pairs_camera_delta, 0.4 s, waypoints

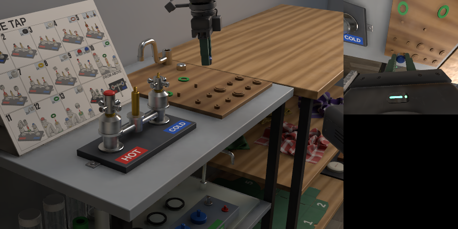R 93 -148 1381, 9 92 38, 23 -39 89, 24. Base. Camera 546, 1 -92 -40

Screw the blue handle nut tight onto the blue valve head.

position x=-89 y=+5 z=-113 rotation rx=+0.2 ry=-12.7 rz=-5.2 grip=-24 | base forward=+0 left=+0 turn_left=+0.0
